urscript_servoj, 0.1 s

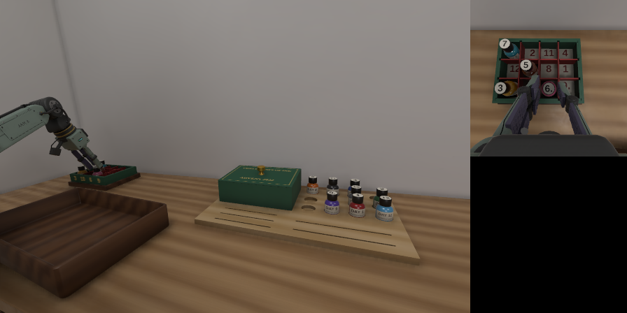R joints -75 87 64 54 -84 -81 24, 771 514 96, 50 0 -87, -1 -100 0, 33. Torso joints 610. Base. Camera 184 -338 293, 90 38 -23, 38 -92 -6
servoj([-1.3120, 1.5151, 1.1205, 0.9493, -1.4628, -1.4192, 0.4189])
rq_move(186)
set_torso([0.610])
set_base([0.000, 0.000, 0.0000])

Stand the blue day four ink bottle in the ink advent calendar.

servoj([-1.3151, 1.5533, 1.1028, 1.0092, -1.4739, -1.4631, 0.3484])
set_torso([0.614])
set_base([0.000, 0.000, -0.0001])
